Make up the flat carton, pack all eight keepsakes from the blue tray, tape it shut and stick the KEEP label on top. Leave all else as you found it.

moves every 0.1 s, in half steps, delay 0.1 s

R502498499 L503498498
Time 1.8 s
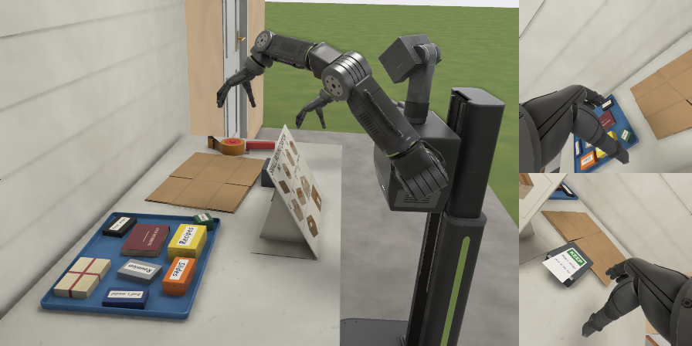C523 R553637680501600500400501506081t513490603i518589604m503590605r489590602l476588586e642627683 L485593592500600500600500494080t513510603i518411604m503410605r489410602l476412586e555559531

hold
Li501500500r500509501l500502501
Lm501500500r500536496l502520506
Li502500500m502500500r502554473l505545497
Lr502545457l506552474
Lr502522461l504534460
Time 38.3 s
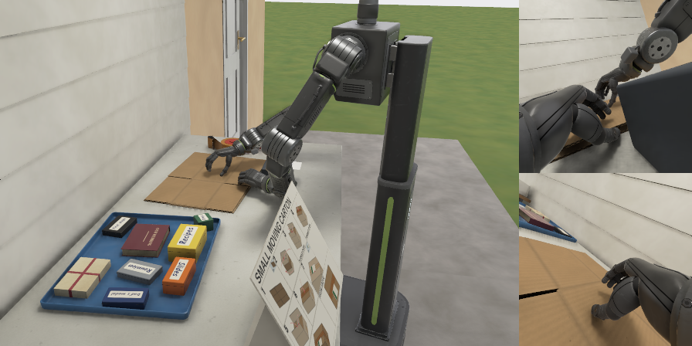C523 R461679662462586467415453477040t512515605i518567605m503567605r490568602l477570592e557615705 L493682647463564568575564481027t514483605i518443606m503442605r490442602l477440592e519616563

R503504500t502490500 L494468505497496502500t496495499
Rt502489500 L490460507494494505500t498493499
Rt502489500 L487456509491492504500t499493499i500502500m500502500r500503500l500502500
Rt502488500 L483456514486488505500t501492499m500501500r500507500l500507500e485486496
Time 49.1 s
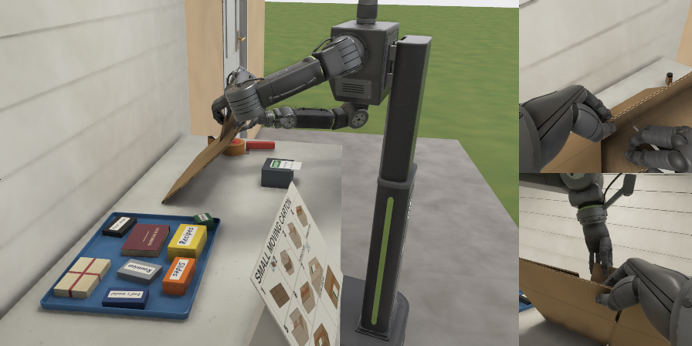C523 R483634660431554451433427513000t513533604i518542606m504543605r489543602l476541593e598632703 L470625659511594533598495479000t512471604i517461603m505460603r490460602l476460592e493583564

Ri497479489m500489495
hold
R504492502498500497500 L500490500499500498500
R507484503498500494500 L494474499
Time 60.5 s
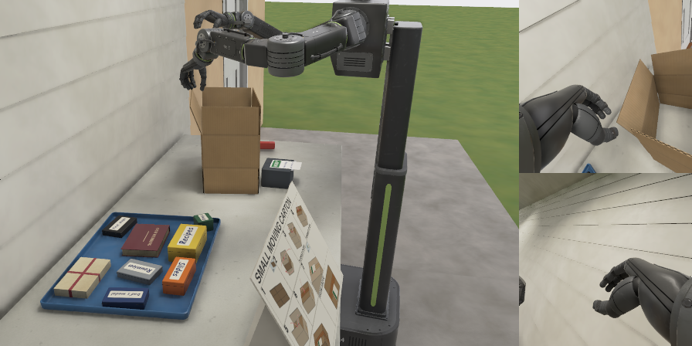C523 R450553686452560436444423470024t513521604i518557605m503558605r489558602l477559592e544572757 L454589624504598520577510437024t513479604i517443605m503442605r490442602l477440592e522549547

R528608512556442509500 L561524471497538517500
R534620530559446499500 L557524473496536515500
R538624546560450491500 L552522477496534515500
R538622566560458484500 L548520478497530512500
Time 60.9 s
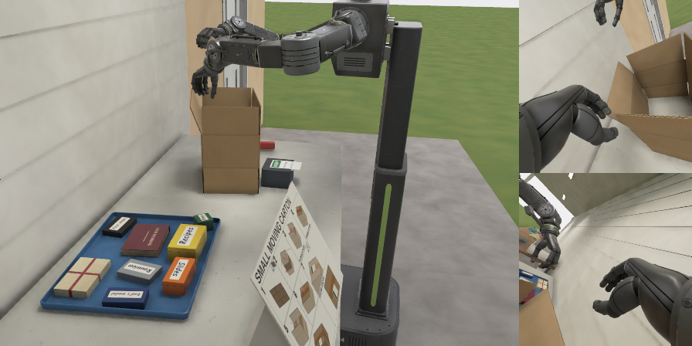C523 R455573690468578446461437433024t513521604i518557605m503558605r489558602l477559592e543573755 L463593620498598517561515422024t513479604i517443605m503442605r490442602l477440592e530547541

R537616582559466479500 L545518480497528512500
R536606595557474476500e496464518 L542516482497526510500
R536596597556478475500 L538514485497524510500
R529572585545486477500 L531512488497518507500
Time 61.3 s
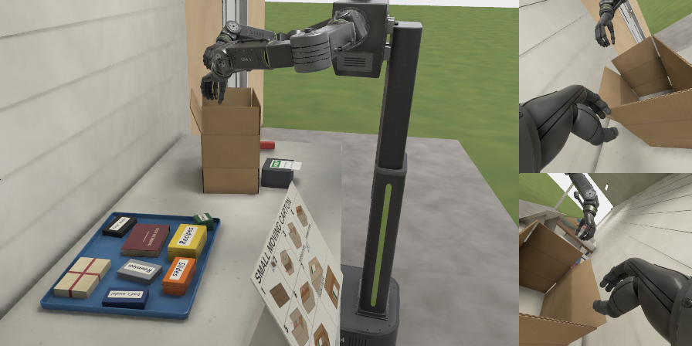C523 R461592705486594470469467411024t513521604i518557605m503558605r489558602l477559592e542568757 L469597616494598516547517413024t513479604i517443605m503442605r490442602l477440592e535545538

R521548564533490484500 L523508491499512506500
R512526538520496490500e494480505
hold
R505504506503500498500
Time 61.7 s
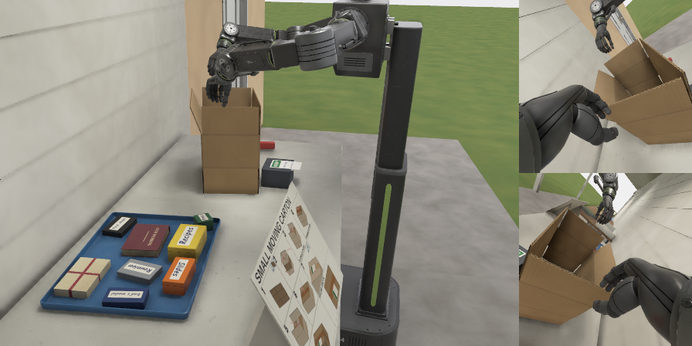C523 R463598713494598483471482406024t513521604i518557605m503558605r489558602l477559592e542566758 L472598615492598516542518411024t513479604i517443605m503442605r490442602l477440592e537544537

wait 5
L504498502
hold
hold
hold
R503524508 L501522504498502501500
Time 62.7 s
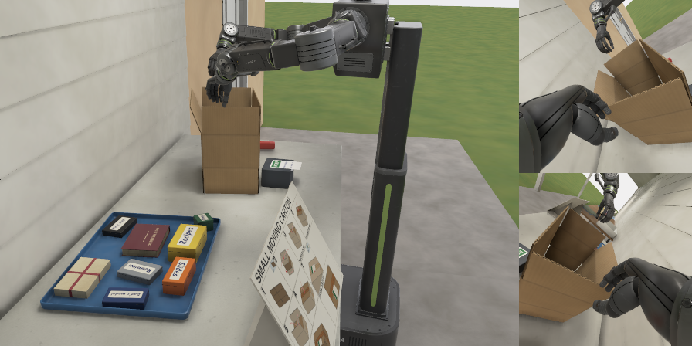C523 R463599713495598484471483406024t513521604i518557605m503558605r489558602l477559592e542565759 L472598615493598516542518411024t513479604i517443605m503442605r490442602l477440592e537544537

R503552510 L499546506
R503582510 L499576506
R502588503 L500586507
R504562482 L501566519
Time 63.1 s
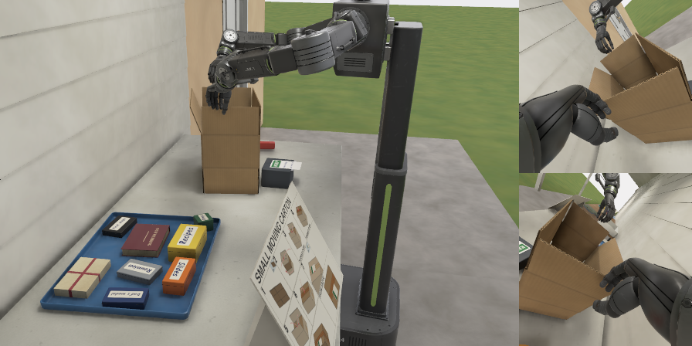C523 R463609715495598483471483406024t513521604i518557605m503558605r489558602l477559592e543569757 L471608616493598516541517411024t513479604i517443605m503442605r490442602l477440592e534547539

R504524458 L504532536
R504498430503500500500 L504506561497500500500e462518522
R506492409 L504498581
R505500400504500499500e476498470 L502504595496500498500
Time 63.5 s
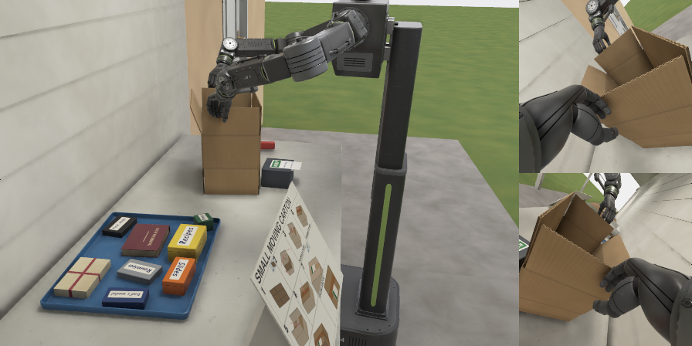C523 R463612705495599484471484406023t513521604i518557605m503557605r489558602l477559592e541572754 L472612624493599515541516410023t513479604i517443605m503443605r490442602l477440592e529551542

R506512402506500498500 L499514597493500497500
R505530408509500499500 L498530593490500497500
R508546415512500496500 L498546586488500497500i501496501
R509564427518498494500i500504501m500504501 L498564576483500493500i501493501
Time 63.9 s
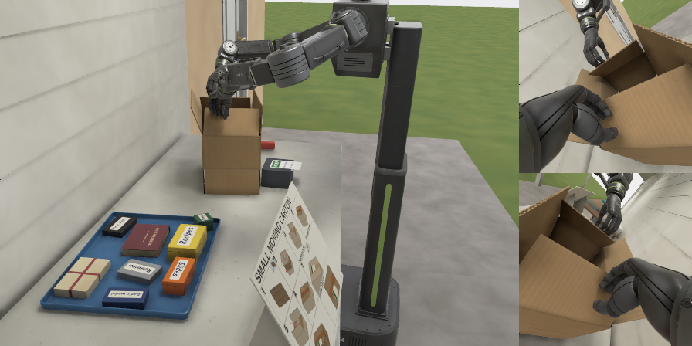C523 R464616690496599489470489405021t513521604i517553604m503556605r489558602l477559592e537572748 L471616638495599510541511410020t513479604i517449604m503443605r490442602l477440592e519558551

R508576440524498492500i500506501 L497576564477500489500i501491502m500498501
R506586456531500492500i501508502m500503501 L497588547471500487500i501489502
R503592473537500490500i501508502 L498594528464500484500i500490502
R500594497543500488500i501507502 L501596504457500482500i500492502
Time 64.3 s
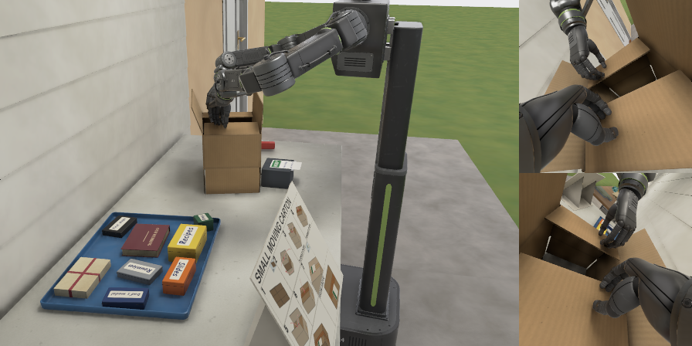C523 R465628682501600502471502404024t513521604i518557605m503558605r489558602l477559592e534574741 L470628646501600498542498409023t513479604i518443605m503442605r490442602l477440592e512564560

R498588518547500486500i500502500m501500500 L503590483454500481500i500498500
R497574534545500487500t501501500i499498499m500498500 L504578468457500482500i500503500m500501500
R496556540539500489500i499496499 L505560459463500483500t500501501i500505499
R499536533531500492500 L504538468472500488500
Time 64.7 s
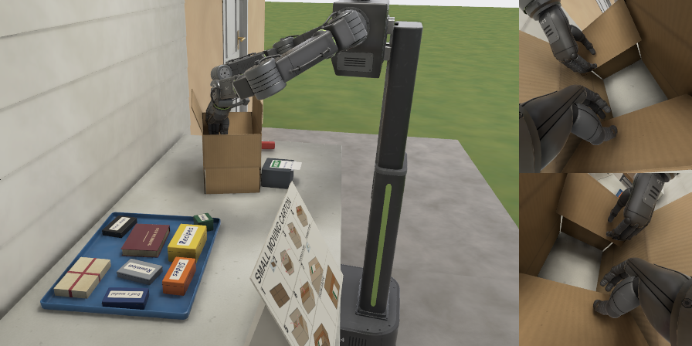C523 R464643686509595529472531409023t513523604i517559605m503558606r489558602l477559592e529574726 L470643642513595472540469414021t513475603i518440606m503442606r490442602l477440592e506570572

R500520520521500495500 L503522480480500492500t499505502
R503508510513500498500t500497501
Lt499506501
Rt499496501 Lt499506501
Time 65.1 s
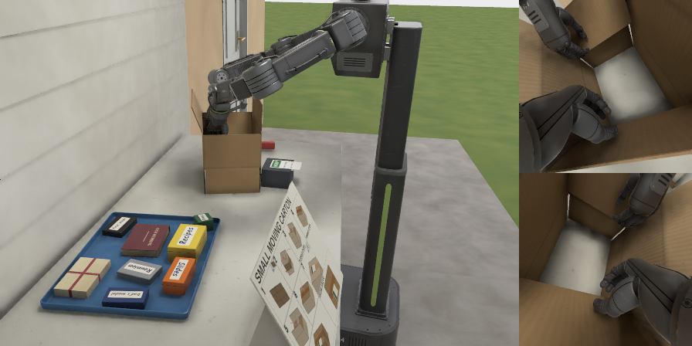C523 R464645689512591539473540413021t514524604i517557605m503558606r489558602l477559592e527573722 L471645639516592464538460417021t513476605i518442605m503443606r490442602l477440592e505570574

R504496499498500501500t499495501 L504498502t498506501
R505488489492500503500t499494501 L503490510507500503500t498507501
R506476481484500504500t499493501 L502476520515500507500
R507454473473500507500t498493501e508494541 L502452530525500511500t499507500e505484479
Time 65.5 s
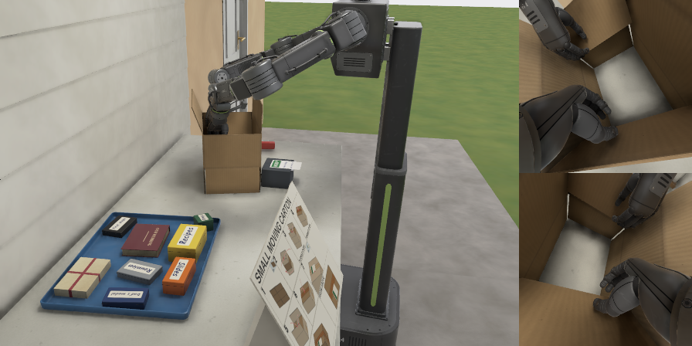C523 R464644687511593536473538411022t514523604i517557605m503558606r489558602l477559592e528573724 L471644641516593466539463416023t513478605i518442605m503443606r490442602l477440592e505570574

R509432471465500510500e512490558 L502430533533500515500
R508412480465498510500t498494500e515484565 L502410526533498515500
R506400491470496509500e512480561 L502398513528496515500t499504500
R506388498473496507500t499498500e507474554 L504388505523496511500
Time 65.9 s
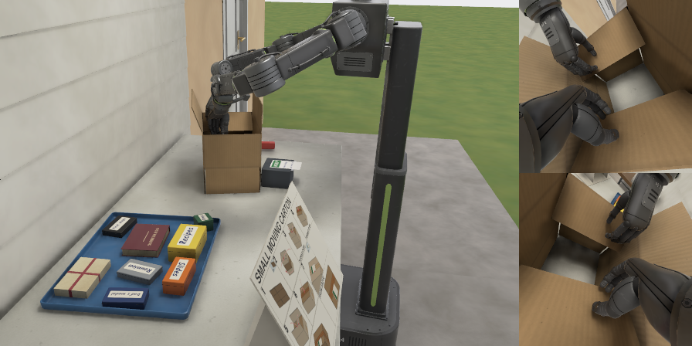C523 R464632683505598519472520406028t512517605i517557605m503558606r489558602l477559592e530571734 L470632645508598482542480411028t512483605i518442605m503443606r490442602l477440592e507566567

R506380501476496505500t500501500 L503380500521496509500t500498500
R504370502476496505500t501504500 L504370499521496509500t501496500
R505368504479494505500 L506368498521496509500
R505382504481496504500t501503500 L504382499517496507500t501497500
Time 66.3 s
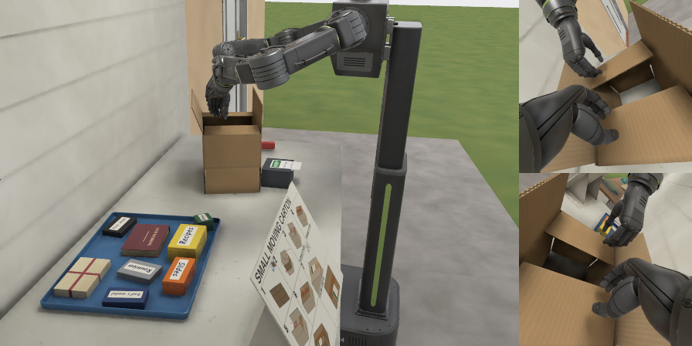C523 R464612683501600507474507404026t512519605i517557605m503558606r489558602l477559592e531566742 L470612646502600494545494411026t512481605i518442605m503443606r490442602l477440592e510559560

R505408504485496503500 L504408499514498505500
R504442502 L503444500
L503472500
R503490500
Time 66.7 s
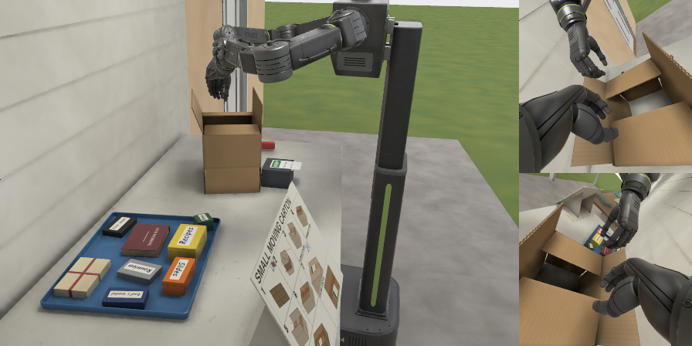C523 R465601683500600501475501403024t513521605i517557605m503558606r489558602l477559592e531563745 L470601646500600500546500411024t513479605i518442605m503443606r490442602l477440592e512555557

hold
hold
hold
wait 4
R525498497500502500500 L483500510500498500500
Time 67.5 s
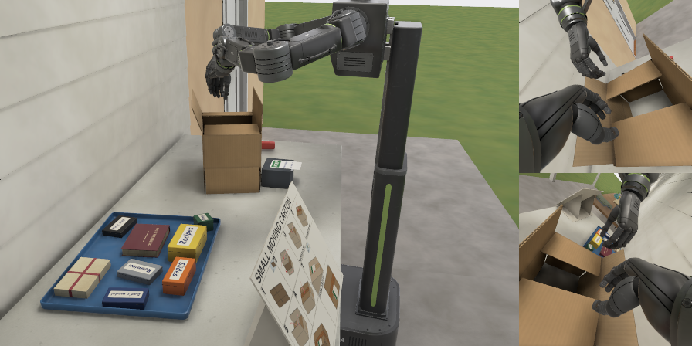C523 R465600683500600500475500403024t513521605i517557605m503558606r489558602l477559592e531563745 L470600646500600500546500411024t513479605i518442605m503443606r490442602l477440592e512555557

R550496494e517500530 L459500522500494500500
R582494488500504500500 L428502537501492502500
R607492484497506500500 L405504549501490502500
R625492482497508500500 L391504557500488503500e443508588
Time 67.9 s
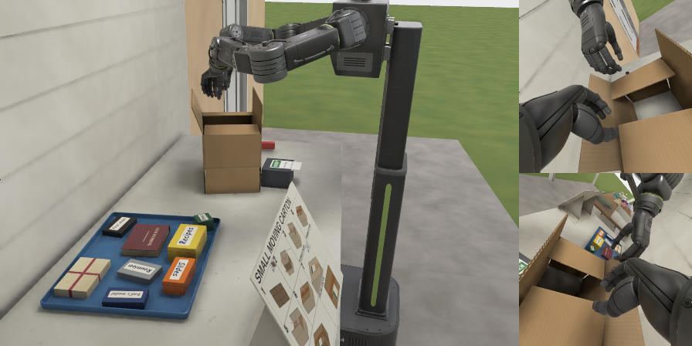C523 R475600681499600501473500404024t513521605i517557605m503558606r489558602l477559592e536563752 L460601650500600500549500413024t513479605i518442605m503443606r490442602l477440592e506557564

R632492478499508498500 L384504559500486503500
R636490476499506498500 L382504558500486503500
R636490476499506498500 L387502555500486503500
R636490476499506498500 L405502546501488502500
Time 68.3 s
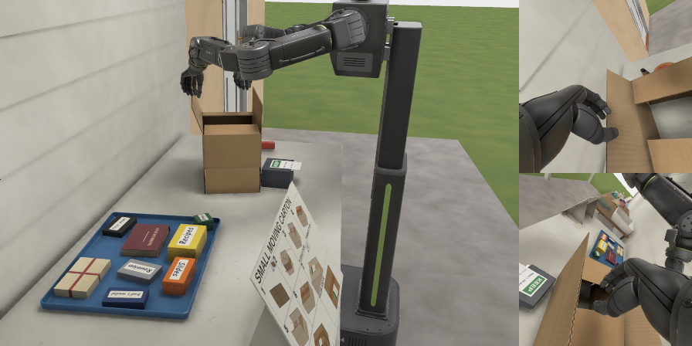C523 R496598677499600500469500405024t513521605i517557605m503558606r489558602l477559592e544565760 L441602660501600500555499417024t513479605i518442605m503443606r490442602l477440592e498558580

R630492478499506498500 L430500536
R609492480498506497500 L461500521500494503500
R583494485 L483500510
R550496491500502497500
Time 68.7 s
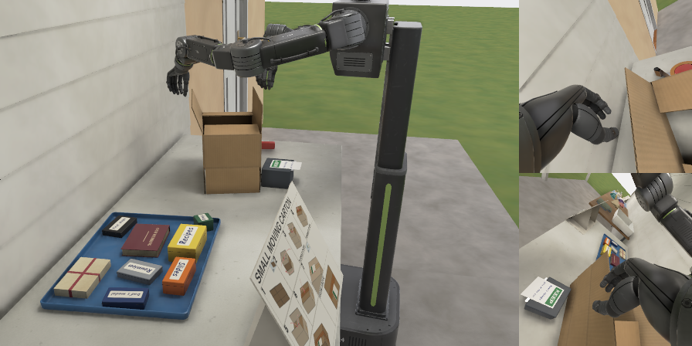C523 R515597674499600499465499406024t513521605i517557605m503558606r489558602l477559592e549567764 L431602664501600500558499419024t513479605i518442605m503443606r490442602l477440592e494558590

hold
hold
L502498499
hold
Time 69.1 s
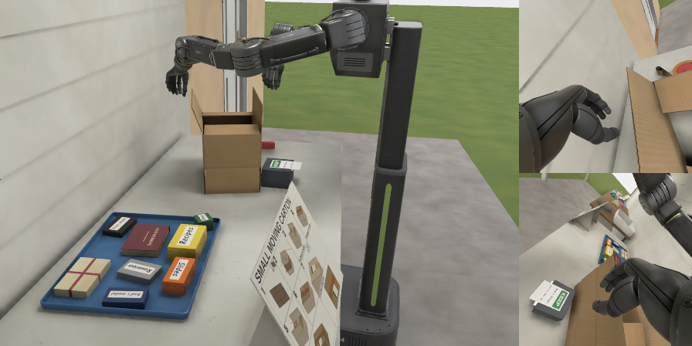C523 R517597674500600500465500406024t513521605i517557605m503558606r489558602l477559592e549567765 L431603664500600500559500419024t513479605i518442605m503443606r490442602l477440592e494558590

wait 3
R503500498 L502498499
hold
hold
R502498499
hold
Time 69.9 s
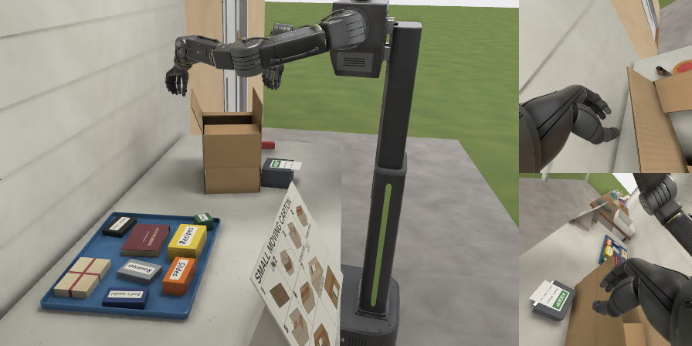C523 R517597673500600500465500406024t513521605i517557605m503558606r489558602l477559592e549567764 L431602664500600500559500419024t513479605i518442605m503443606r490442602l477440592e494558590

hold
R502522499e505504504 L504522499
R502546499 L504546499
R502572499 L504574499
R500582500 L507582500
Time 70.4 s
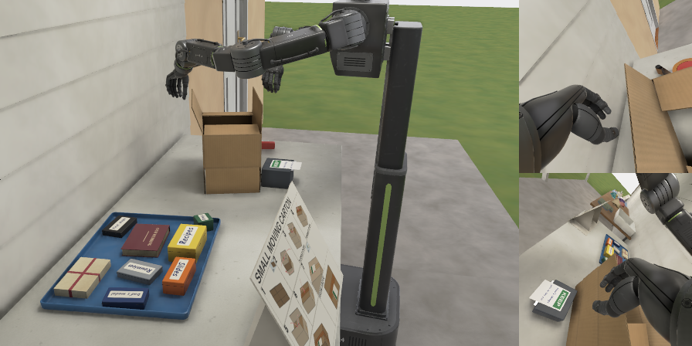C523 R517603673500600500465500406024t513521605i517557605m503558606r489558602l477559592e550569764 L431608664500600500559500419024t513479605i518442605m503443606r490442602l477440592e495561591

R493562500 L524554502
R483532497 L545514504501502502500e508506477
R465504493 L575480508e508490457
R451494486 L595466508
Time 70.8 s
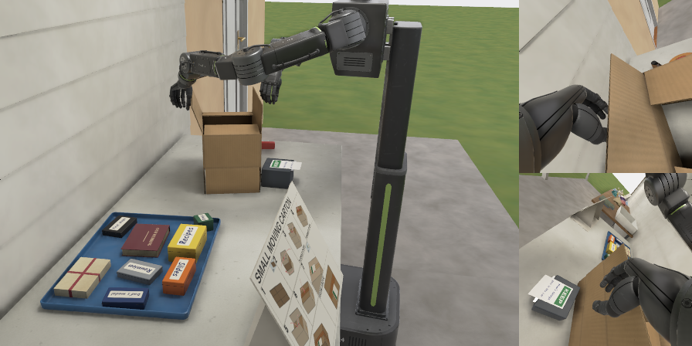C523 R514611673500600500465500406024t513521605i517557605m503558606r489558602l477559592e551572763 L437614665499600500558500419024t513479605i518442605m503443606r490442602l477440592e497563587

R434494481 L599474507502500499500
R420500479 L591488503
R416510482l499502500 L580506499
R415518492500502503500l498503500 L573516492t502501500
